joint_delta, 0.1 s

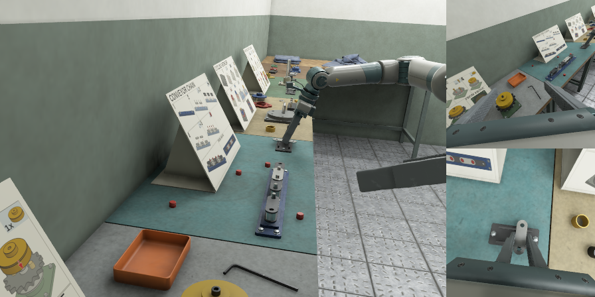R joints 71 87 -79 106 -101 64 22, 540 -585 26, 35 0 -94, -1 -100 0, 29. L joints 75 127 -64 138 135 -33 139, 384 432 305, 77 -46 -44, -56 -82 -12, 128. Torso joints 659. Base. Camera 512 939 488, 17 -93 -32, -98 -19 6

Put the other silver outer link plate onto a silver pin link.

R508502509502508516494490 B500500500
